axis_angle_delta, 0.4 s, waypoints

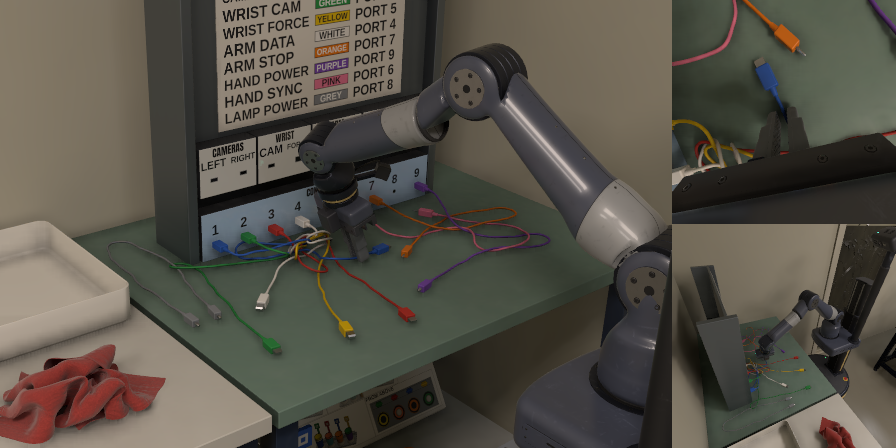R 637 45 17, -2 -35 -94, -100 7 0, 12. Base. Camera -599 1120 795, 71 -58 -40, -63 -78 2

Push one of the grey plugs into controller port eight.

position: 0.0 1.4 2.9; rotation: -0.03 0.04 1.00 1.0; gripper: 2.3
base: 0.0 0.0 0.0
